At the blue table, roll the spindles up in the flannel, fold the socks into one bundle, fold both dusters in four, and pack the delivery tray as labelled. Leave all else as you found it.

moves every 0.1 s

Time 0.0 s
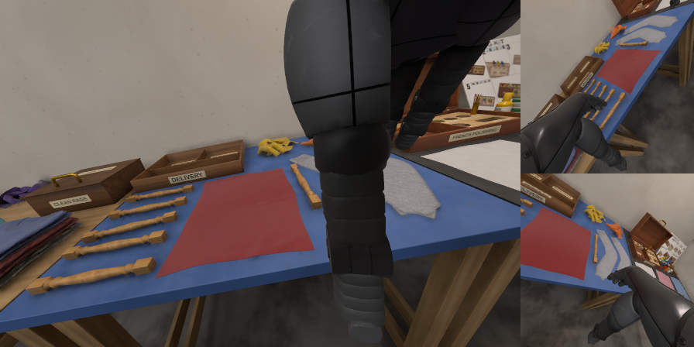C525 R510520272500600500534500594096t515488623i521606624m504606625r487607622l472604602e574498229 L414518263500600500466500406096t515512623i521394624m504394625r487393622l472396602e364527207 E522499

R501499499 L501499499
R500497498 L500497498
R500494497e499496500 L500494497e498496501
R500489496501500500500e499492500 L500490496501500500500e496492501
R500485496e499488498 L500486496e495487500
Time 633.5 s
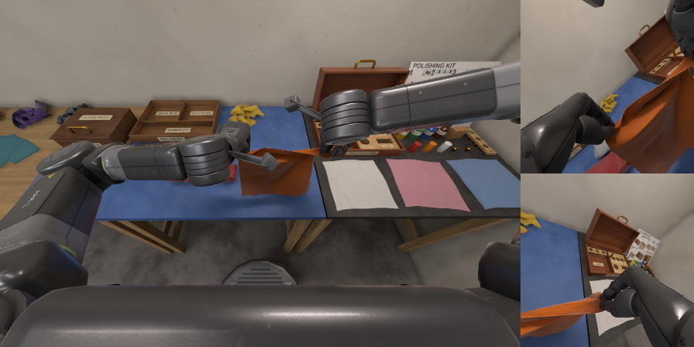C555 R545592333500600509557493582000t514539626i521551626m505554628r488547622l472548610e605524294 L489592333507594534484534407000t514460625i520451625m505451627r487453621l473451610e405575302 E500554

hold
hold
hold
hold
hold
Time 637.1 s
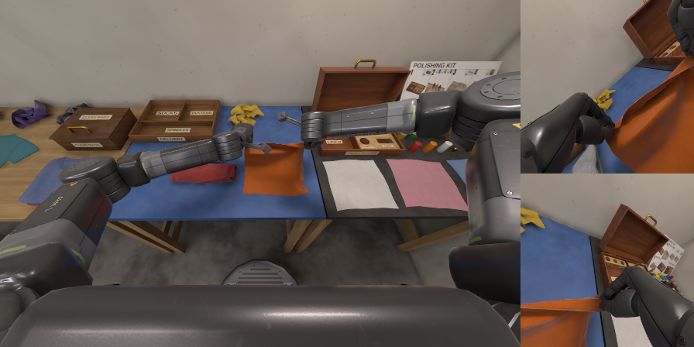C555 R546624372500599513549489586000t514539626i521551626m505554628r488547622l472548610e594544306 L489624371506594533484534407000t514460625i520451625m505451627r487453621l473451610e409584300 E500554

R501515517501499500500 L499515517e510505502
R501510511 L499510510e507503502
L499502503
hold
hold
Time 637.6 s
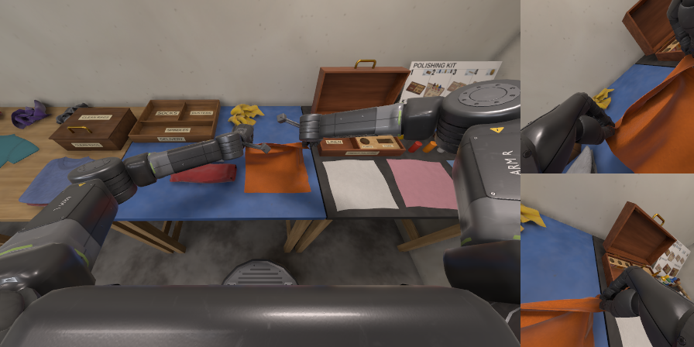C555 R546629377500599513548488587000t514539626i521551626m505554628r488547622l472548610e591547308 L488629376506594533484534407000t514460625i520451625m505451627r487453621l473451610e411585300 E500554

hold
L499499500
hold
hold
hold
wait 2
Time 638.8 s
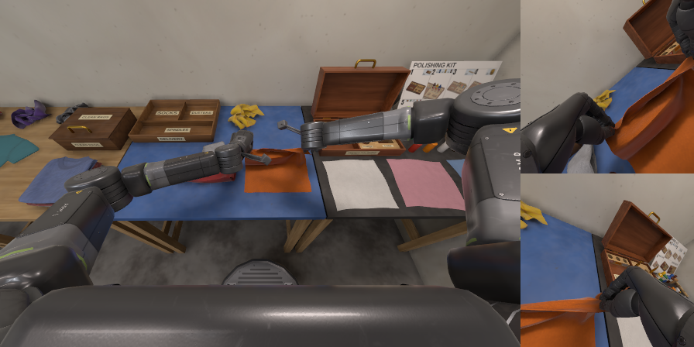C555 R546629368500599515548487587000t514539626i521551626m505554628r488547622l472548610e595546306 L489629367507591540485541410000t514460625i520451625m505451627r487453621l473451610e407590296 E500554

R500506472501500500500 L499507470508500499500e492514485
R500511472 L499511470509500499500e493515484
R500513471501500500500 L500514470509500499500e495518482
R501517471501501500500 L500518469510500498500e497521479
R501519473e504519498 L500520470511500498500e498522478
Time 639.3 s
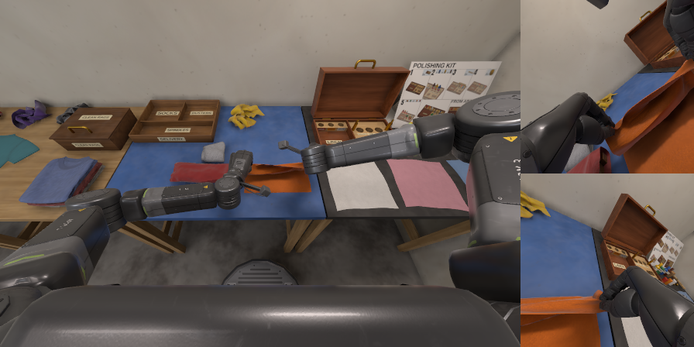C555 R546636353500599517549485586000t514539626i521551626m505554628r488547622l472548610e598550304 L489636352509583555486555418000t514460625i520451625m505451626r487453621l473451610e404599287 E500554

R500520476501501500500e505526496 L499522472512500498500e500521479
R500520478501501500500 L499521476511500498500
R500518482 L500518480509500499500
R500515486 L500515484506500499500
R500513488e501515497 L500514487505500499500
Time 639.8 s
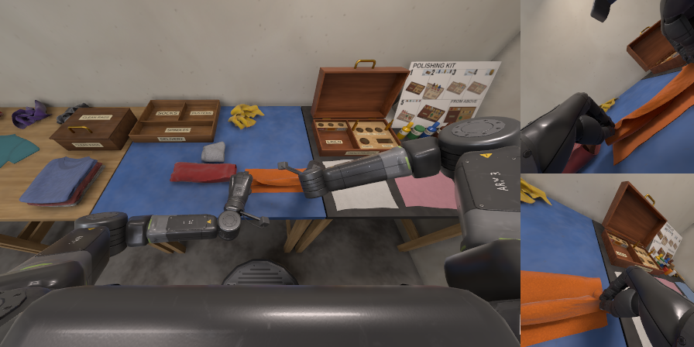C555 R546646343500598518550484585000t514539626i521551626m505554628r488547622l472548610e599561303 L489646341511572568488569429000t514460625i520451625m505451626r487453621l473451610e404608277 E500554

R500511490e504518494 L500512489505500499500
R500509493 L499510492505500500500
R500507495 L499508494504500500500
R500504497 L499505497
hold
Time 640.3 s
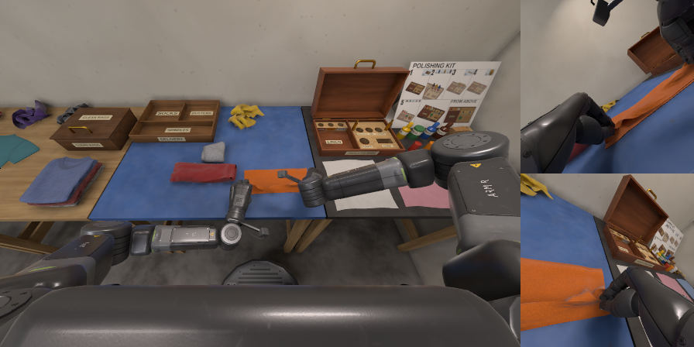C555 R546651340500598518550485585000t514539626i521551626m505554628r488547622l472548610e600567301 L489651337512567573488574434000t514460625i520451625m505451626r487453621l473451610e406612274 E500554

hold
R500491500 L500490501498500500500
R500482501 L500480502496500500500
R500478503 L499477504494500501500e493489509
R500479504 L499478505493500501500e494488511
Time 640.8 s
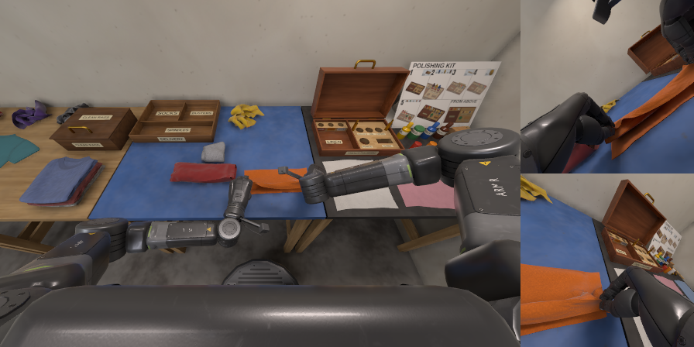C555 R546645341500598518550485585000t514539626i521551626m505554628r488547622l472548610e602564301 L489645338511571570488570430000t514460625i520451625m505451626r487453621l473451610e404609276 E500554

R500480505 L500478506494500501500e495489511
R500480507 L500479507494500501500
R500480510499500500500 L499479510493500501500
R500479513e501484501 L499477514493500501500
R500479518499500500500 L500477518493501501500
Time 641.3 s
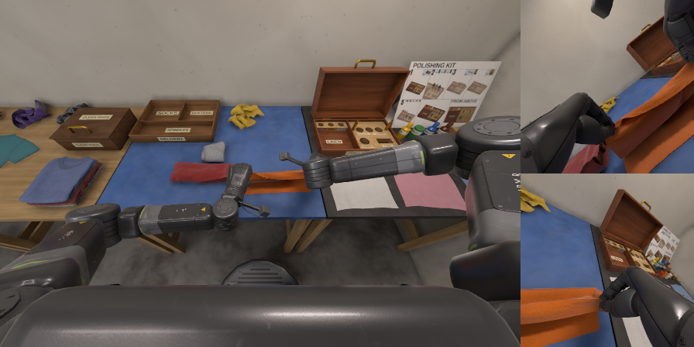C555 R546635345500599517550485586000t514539626i521551626m505554628r488547622l472548610e603557301 L489634343510579560487561422000t514460625i520451625m505451626r487453621l473451610e402603282 E500554

R500480522498500500500 L500478521492501502500
R500484524 L500482524492500502500e503481519
R500489525499500500500 L500488525493500501500e504483517
R500494527499500500500 L499494528493500501500e505485515
R500498528 L499499529492500501500e507488514
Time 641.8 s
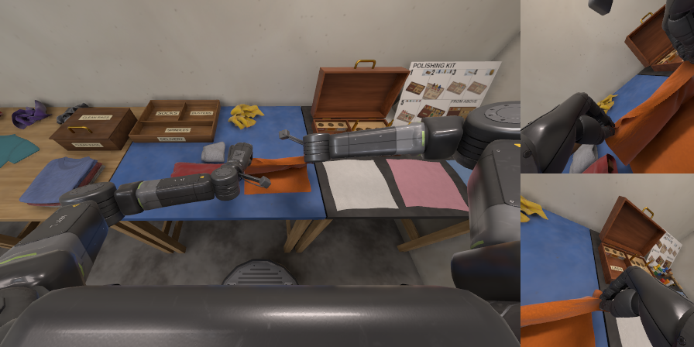C555 R546628359500599514550488586000t514539626i521551626m505554628r488547622l472548610e601552303 L489627356509587548485549414000t514460625i520451625m505451626r487453621l473451610e404594291 E500554

R500501529 L500501531492500501500e510488515
R500503530500500500500 L500503533493500502500e512488515
R500504529 L499504532493500502500e513489514
R500505527500500500500 L499506530493500501500e513491513
R500507523 L499507526494499501500e513493511
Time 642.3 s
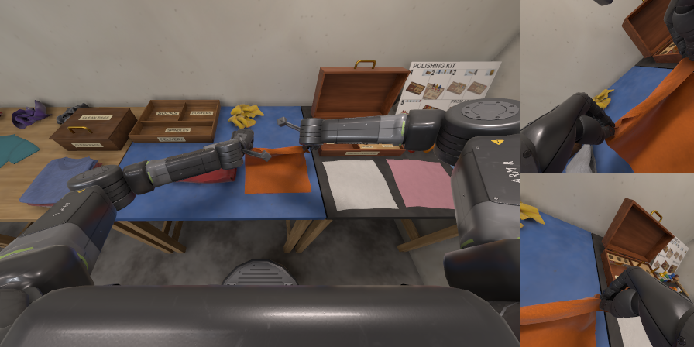C555 R546630373500599513550489586000t514539626i521551626m505554628r488547622l472548610e594554306 L489629371507593536484537408000t514460625i520451625m505451627r487453621l473451610e410588298 E500554

R500508521 L499508523496499501500e513496509
R500509519 L499511521497500501500e513498507
R500512517 L499514519497500501500e513499506
R500514516 L499515518497500501500
R501515514 L499517517497500501500
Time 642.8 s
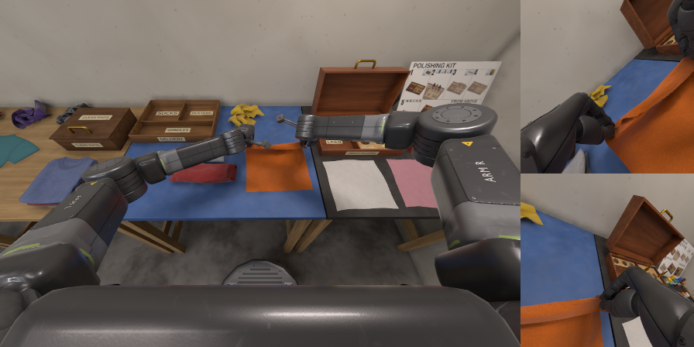C555 R546637385500599513550489586000t514539626i521551626m505554628r488547622l472548610e587558309 L489636384505596528484528406000t514460625i520451625m505451627r487453621l473451610e417587302 E500554

R500517511 L499518515497500501500
R500517510 L499518512497500501500
R500510505 L498512506
R500502501
hold
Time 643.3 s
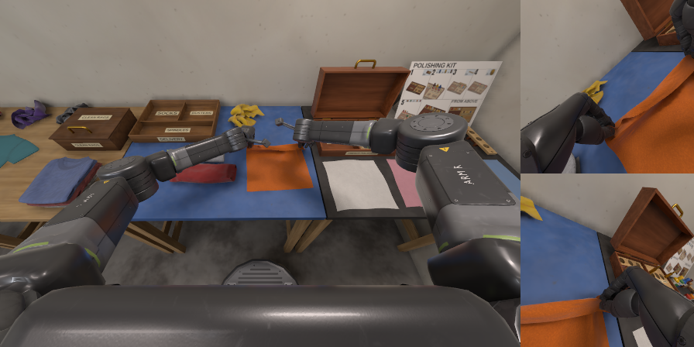C555 R546643389500599513550489586000t514539626i521551626m505554628r488547622l472548610e583563310 L489643389505597524483524404000t514459625i520451625m505451627r487453621l473451610e422588303 E500554

hold
L499500499
hold
R500495496 L500497494503499500500
R500488491 L499492485508498499500
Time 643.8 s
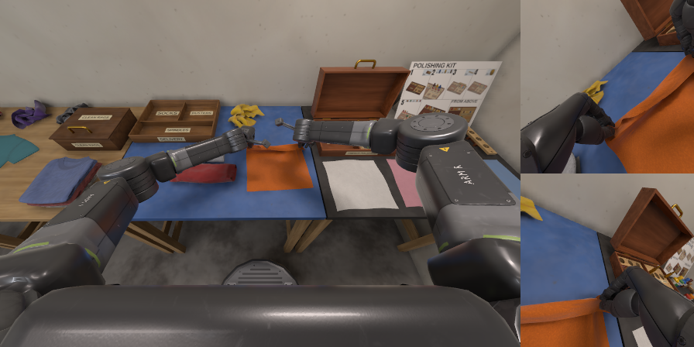C555 R546643389500599513550489586000t514539626i521551626m505554628r488547622l472548610e584563310 L489643388504597526484526405000t514460625i520451625m505451627r487453621l473451610e422588303 E500554

R501484487e510488498 L499489478512498499500
R500485485e509488498 L500488476514498498500
R501487484501500499500 L500490476514498498500
R501490484 L500492477511499498500e488511487
R501493483501500500500 L500494477510500499500e490509489
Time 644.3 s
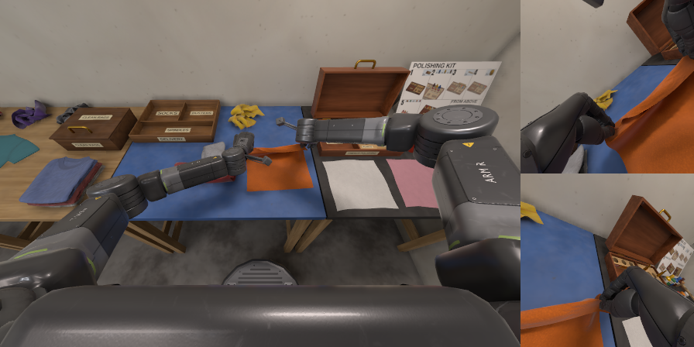C555 R546636382500599514550487586000t514539626i521551626m505554628r488547622l472548610e590558308 L489637377506588547488547413000t514460625i520451625m505451627r487453621l473451610e414596295 E500554

R501494483502500500500 L500494477509500499500
R501494482502500500500 L501495476509500499500
R501495481 L500496478509500499500
R501497481501500500500 L500499478509500499500
R501498481502500500500e509498495 L500500478508499499500
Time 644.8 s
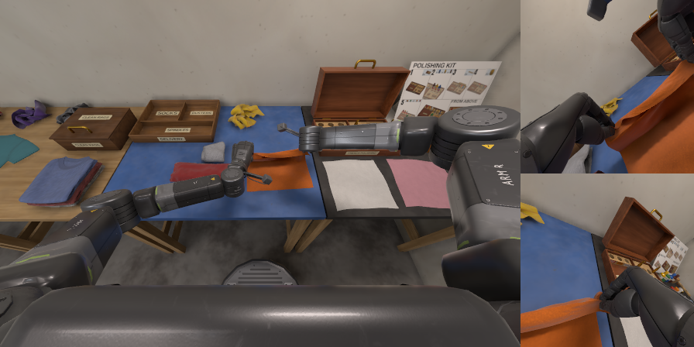C555 R546634373500599517550485586000t514539626i521551626m505554628r488547622l472548610e595557306 L489635366508579561489562422000t514460625i520451625m505451626r487453621l473451610e409602288 E500554

R501500480e507498496 L501501478506499499500
R501500480501500500500e507499496 L501502479506499499500
R501502480501500500500e506503496 L500503479506499499500
R500501481502500500500e506502496 L500503480506500499500
R501502481 L500504481506500500500
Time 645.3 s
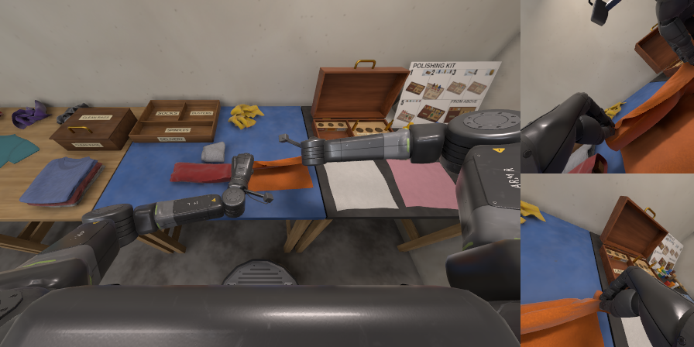C555 R547635363500598520550483585000t514539626i521551626m505554628r488547622l472548610e599557303 L490637356509571570492570429000t514460625i520451625m505451626r487453621l473451610e408607282 E500554

R501504482 L500505481505500500500e500507492
R501507484 L501507482503500499500e500506493
R500510484 L500509483503500500500e500507492
R500511484 L500510484503500500500e501508491
R500511485 L500510484503500500500e501507491
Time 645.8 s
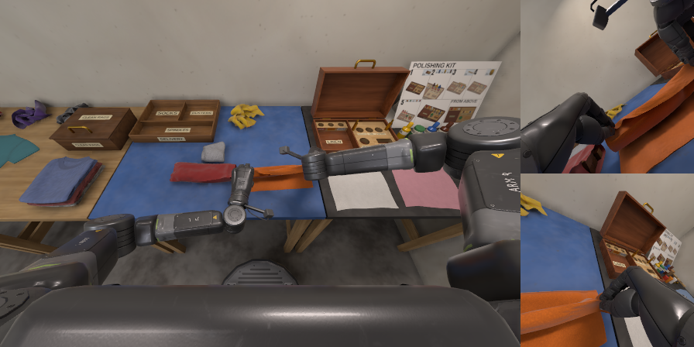C555 R547639354500598520550482585000t514539626i521551626m505554628r488547622l472548610e601560302 L490640347509566575492575435000t514460625i520451625m505451626r487453621l473451610e408611277 E500554

R500511486 L500510485e502506492
R500512486 L500511486501499500500e503506493
R501512488 L500512487
R501512488 L500512488501499500500
R500512489 L500512489
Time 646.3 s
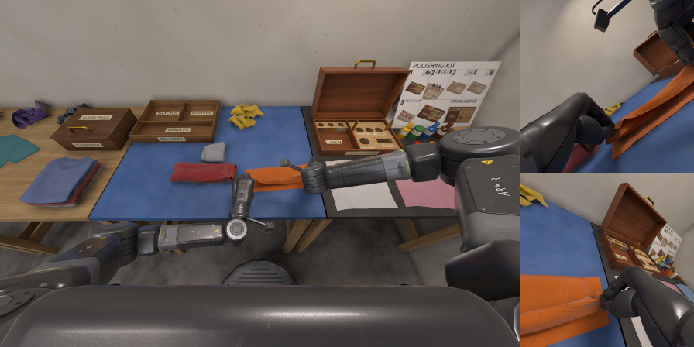C555 R547646348500598520550482585000t514539626i521551626m505554628r488547622l472548610e601564301 L491646341508564576493577436000t514460625i520451625m505451626r487453621l473451610e410615273 E500554

R500513489 L500513489500499500500
R500511491 L499511492
hold
hold
hold
hold
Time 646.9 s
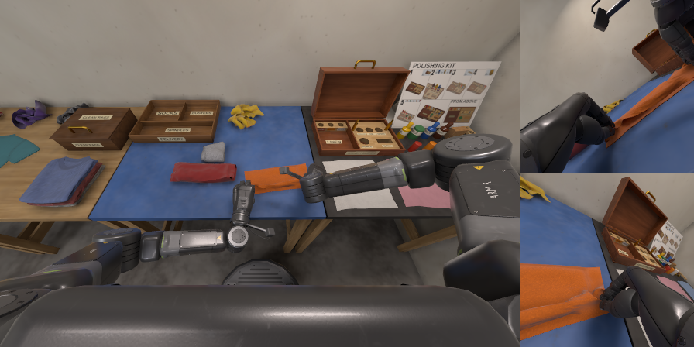C555 R547651345500598520550482585000t514539626i521551626m505554628r488547622l472548610e601567301 L491651337507564576493577436000t514460625i520451625m505451626r487453621l473451610e411616271 E500554

R500499500t503522491i499489495m499492495r500502500l500502500
R500500500499500500500t502508496i500501499m499502498r500507500l499510501
Rt501490499i500513501m499512499r499517500l499522501
R500500500499500500500t501484499i500516500m500515498r500518500l500518500
R500500500499500500500t500482500i500515500m501514499l501512499
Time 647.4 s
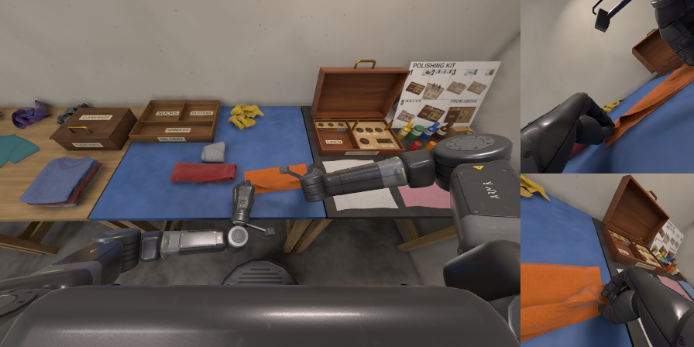C555 R548651345500598519550484585014t515533624i521561626m504563626r487561622l471566611e601567301 L490651337507564576493577436000t514460625i520451625m505451626r487453621l473451610e411616271 E500554

R499499500499500500500t500490500i500510499m500507499r501509500l502505499 L500499499
Rt500497500i500504500r500505500l501504499
Ri500501500
hold
R499498500
hold
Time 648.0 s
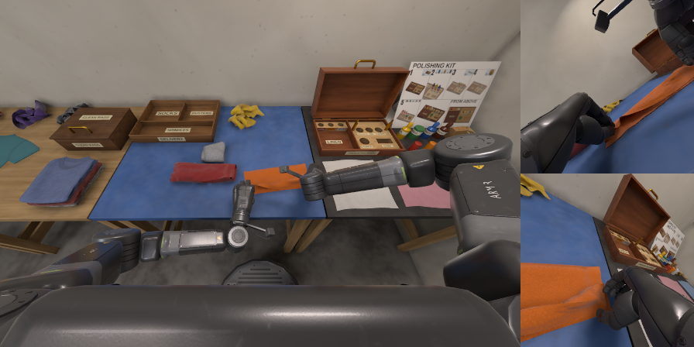C555 R547651345500598518550484585032t515523624i521570626m504570625r487570622l473572609e601567301 L491651337507564576493577436000t514460625i520451625m505451626r487453621l473451610e411616271 E500554

R500497499499499500500
R500495499499496499500e501492501
R500493500498493498500
R499490501498491498500
R498487502497491499500
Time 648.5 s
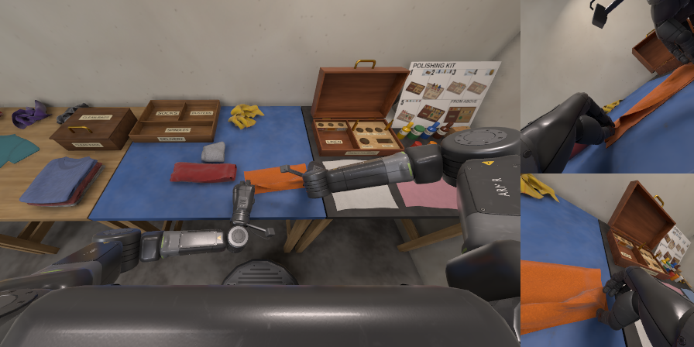C555 R547648345500599516541486590032t515523624i521570626m504570625r487570622l473572609e602563300 L491651337507564576493577436000t514460625i520451625m505451626r487453621l473451610e411616271 E500554

R498484503497491499500
R498482503498491498500
R498483503498491498500
R497484504498490498500e505483498
R498487504497491498500e503483499
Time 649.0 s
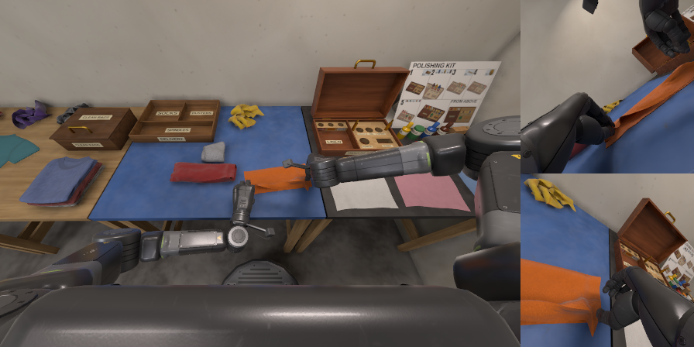C555 R547641347501599512527489596032t515523624i521570626m504570625r487570622l473572609e606555299 L491651337507564576493577436000t514460625i520451625m505451626r487453621l473451610e411616271 E500554

R497489504498490498500
R497492503498487499500
R497494503499484499500e511498491
R497495503499483500500e513501489
R497495503500482500500
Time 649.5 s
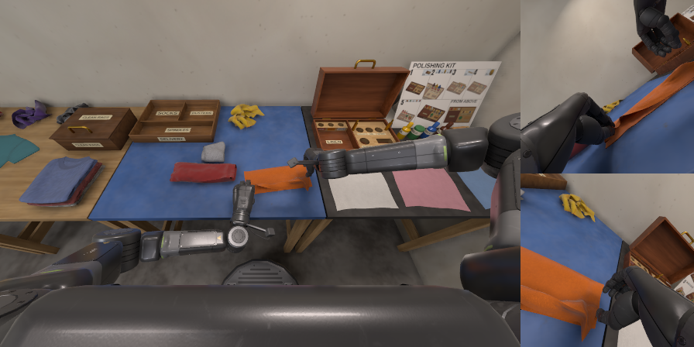C555 R545637349501600508500492600032t515523624i521570626m504570625r487570622l473572609e610552296 L491651337507564576493577436000t514460625i520451625m505451626r487453621l473451610e411616271 E500554

R495495504500482499500
R494496503499482499500
R493495504499482500500e504496496
R494496503499482500500e504498496
R494496503499482499500e501494499
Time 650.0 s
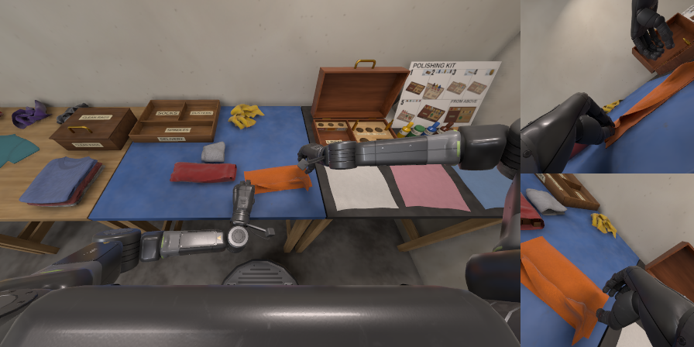C555 R542635351500600507467494594032t515523624i521570626m504570625r487570622l473572609e612549294 L491651337507564576493577436000t514460625i520451625m505451626r487453621l473451610e411616271 E500554

R493496503500482499500e500494500
R491497504500482499500e497495503
R490497504499482499500e495494505
R490496504499482500500e492488506
R490496503499482500500e489485508
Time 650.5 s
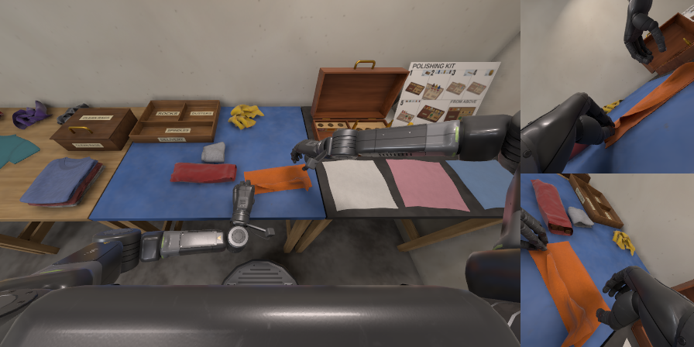C555 R538634353499600505440495580032t515523624i521570626m504570625r487570622l473572609e610545296 L490652337507564576493577436000t514460625i520451625m505451626r487453621l473451610e411616271 E500554

R491497503499483499500e484483511
R491497503500484499500e481481512
R491496505500485499500e485491510
R490498504500485499500e497511504
R489498503499484499500e505525500
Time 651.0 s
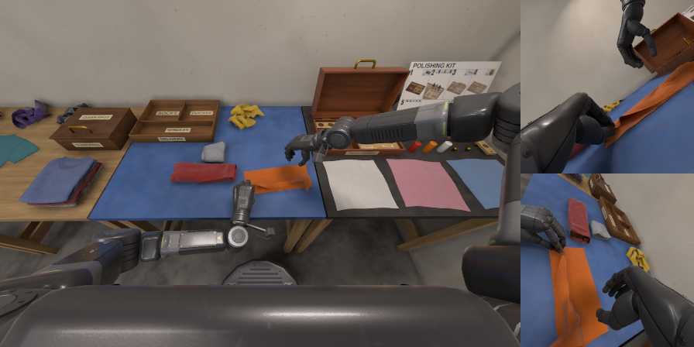C555 R534632356499600504419497559032t515523624i521570626m504570625r487570622l473572609e603541300 L491651337507564576493577436000t514460625i520451625m505451626r487453621l473451610e411616271 E500554

R489498503499483499500e501528502
R489498503499482500500e498527503
R487498503500481500500e492521506
R486497504500481499500e488518508
R485497505500482499500e484515510
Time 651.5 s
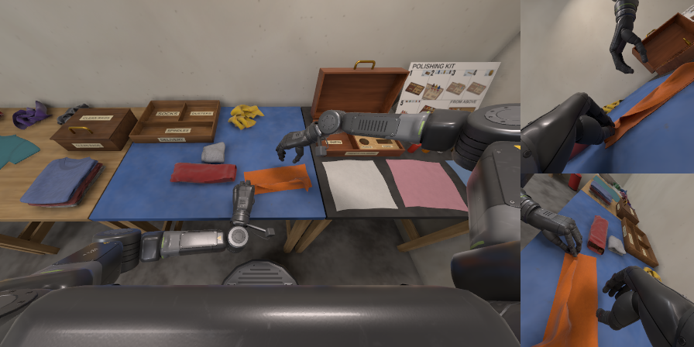C555 R527632358499600502404499527032t515523624i521570626m504570625r487570622l473572609e601554303 L491652337507564576493577436000t514460625i520451625m505451626r487453621l473451610e411616271 E500554

R486500504499482499500e481514511
R485497505500482500500
R485499504500482499500
R485499504499482499500
R486498504499485499500
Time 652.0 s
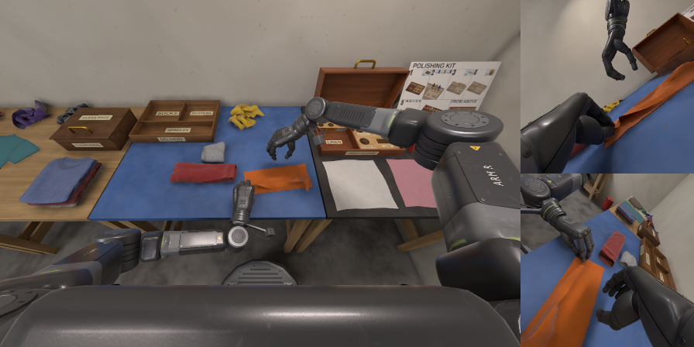C555 R519632361500600500400500493032t515523624i521570626m504570625r487570622l473572609e589560309 L491651337507564576493577436000t514460625i520451625m505451626r487453621l473451610e411616270 E500554

R492499502500492500500
hold
hold
hold
hold
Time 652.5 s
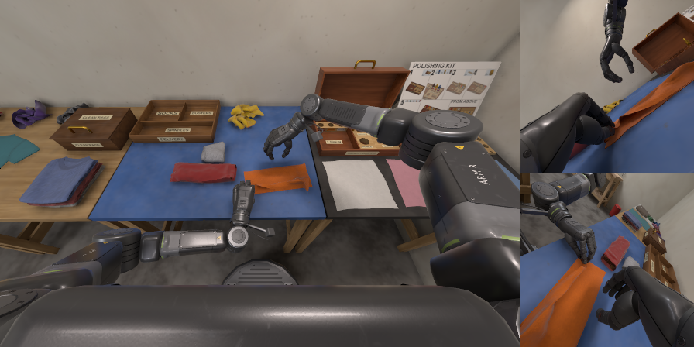C555 R517632362500600500401500486032t515523624i521570626m504570625r487570622l473572609e585561310 L491651337507564576493577436000t514460625i520451625m505451626r487453621l473451610e411616270 E500554

R506499495501505501500 L500499499500502500500
R512499490501510503500 L499499499501504499500
R515499488501512505500 L499499499501505499500
R514499488501512505500e528496485 L499499499501505500500
R513499489501513505500 L500498500501505500500
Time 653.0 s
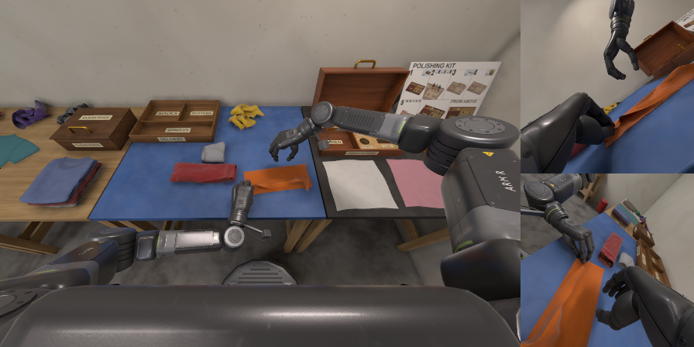C555 R522632358495600502400495502032t515523624i521570626m504570625r487570622l473572609e597560304 L490652337513563576490577437000t514460625i520451625m505451626r487453621l473451610e408615271 E500554

R513499490501513504500 L499499500500504500500
R513500489501512504500 L499499499500504500500
R512499489501512504500 L499499498501505499500
R512500489501512505500 L499499499501505499500
R512500489501513505500 L499499500501505500500
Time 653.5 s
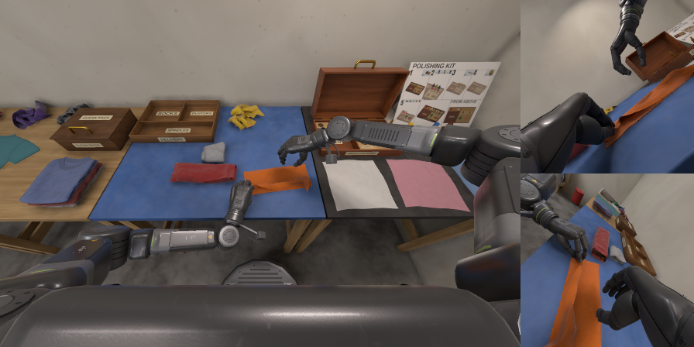C555 R529632353487599506404486525032t515523624i521570626m504570625r487570622l473572609e609559296 L491652337519563576485578439000t514460625i520451625m505451626r487453621l473451610e405613271 E500554

R511500489501513504500 L499498500501505500500
R510500490501512504500e514490487 L499499499500505500500
R510500490501512504500e512488489 L499499499500505500500
R509500490501512504500e509484491 L499499499501505499500e494495505
R508501489501512504500e504478496 L499499499501505499500
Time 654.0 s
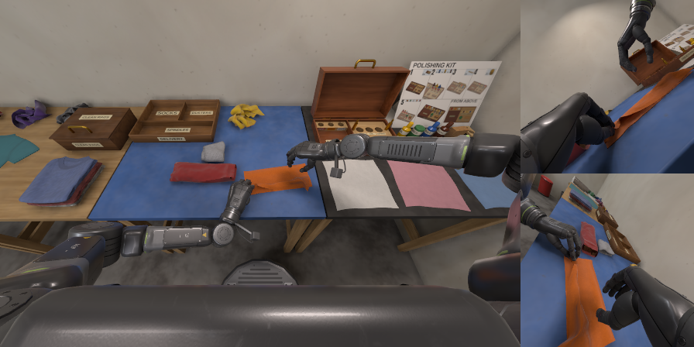C555 R534632348481598512414478546032t515523624i521570626m504570625r487570622l473572609e617553289 L491651337527562574480579442000t514460625i520452625m505451626r487453621l473451610e401609273 E500554

R507500490501512505500e494465505 L499498500500504500500e498495502
R507501489503510505500e489463508 L498500500500504500500e495496501
R509501490505509504500e495480502 L498500500501504500500
R510502490506510504500e506498493 L498499500501504499500
R509504489506509505500e510509490 L500499499501504499500
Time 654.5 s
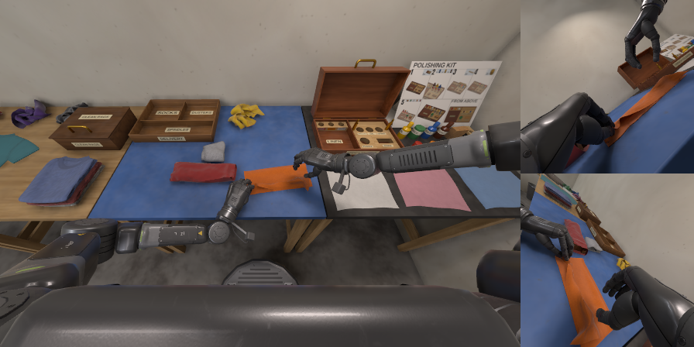C555 R539633343476594522427467560032t515523624i521570626m504570625r487570622l473572609e616541289 L491651337532561572476579444000t514460625i520452625m505451626r487453621l473451610e399607274 E500554

R509505489507509505500e511514489 L500498500501504500500
R508507489506509504500e513519487 L499500499501504500500
R507505490506509504500e513522484 L499499500501504499500
R506506490506508505500e513524483 L499500500500504499500
R506507491507508505500e511527483 L499499500500504500500
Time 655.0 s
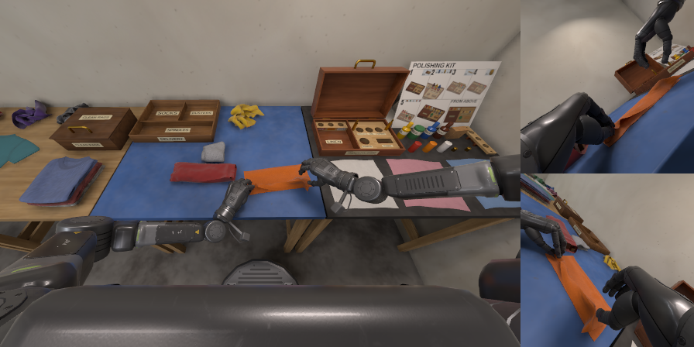C555 R543636338473589537441454566032t515523624i521570626m504570625r487570622l473572609e623551281 L491651337538560571472580447000t514460625i520452625m505451626r487453621l473451610e398605275 E500554

R506509490507509505500e510527483 L499499499501504500500
R506509490506509505500e507526485 L499499499501504499500
R505509491506509505500e504526487 L499500500501504499500
R505510491506509505500e503525488 L499500500501504500500
R505510490507509505500e502523489 L498499500501504500500
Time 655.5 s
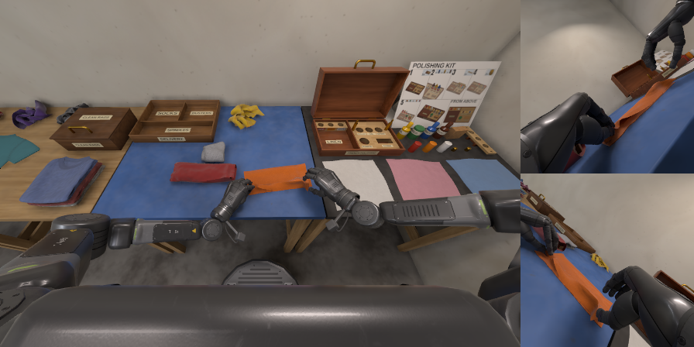C555 R546641334472581552457441569032t515523624i521570626m504570625r487570622l473572609e626565274 L491651337543558569469581451000t514460625i520452625m505451626r487453621l473451610e396603276 E500554

R505510491507509505500e499524491 L498499500500504499500
R504511491507509505500e498525491 L499499500500504499500
R503511491506508504500e496525492 L500500500501504500500
R503511491506508504500e495522495 L499499500501504500500
R501506495504505503500 L499499500
